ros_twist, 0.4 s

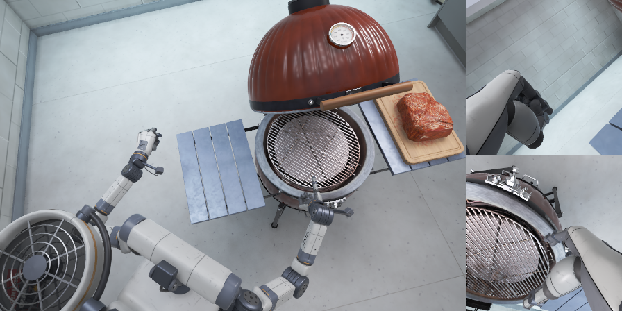R 562 -190 972, 80 50 -35, -32 -13 -94, 96, tips 15 -8 124, 23 107 124, 6 107 125, -10 40 71, -22 39 70. L 417 473 1037, 63 21 -75, -71 -25 -66, 0, tips 21 -44 80, 18 -46 124, 6 -44 74, -10 -40 66, -22 -38 60. Camera 144 -170 2108, 30 27 -91, 53 -84 -7

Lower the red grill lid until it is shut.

right_twist: {linear: {x: 0.013, y: -0.018, z: 0.015}, angular: {x: -0.14, y: -0.07, z: 0.04}}
right_gripper: {position: 0.080}
right_thumb: {thumb_x: 0.000, thumb_y: 0.033, thumb_z: 0.002}
right_index: {index_x: 0.000, index_y: -0.029, index_z: 0.002}
right_middle: {middle_x: 0.000, middle_y: -0.030, middle_z: 0.000}
right_ring: {ring_x: 0.000, ring_y: 0.000, ring_z: 0.000}
right_little: {little_x: 0.000, little_y: 0.002, little_z: -0.007}
left_twist: {linear: {x: 0.000, y: 0.000, z: 0.000}, angular: {x: 0.00, y: 0.00, z: 0.00}}
left_gripper: {position: 0.000}
left_thumb: {thumb_x: 0.000, thumb_y: 0.000, thumb_z: 0.000}
left_index: {index_x: 0.000, index_y: 0.000, index_z: 0.000}
left_middle: {middle_x: 0.000, middle_y: 0.000, middle_z: 0.000}
left_ring: {ring_x: 0.000, ring_y: 0.000, ring_z: 0.000}
left_little: {little_x: 0.000, little_y: 0.000, little_z: 0.000}
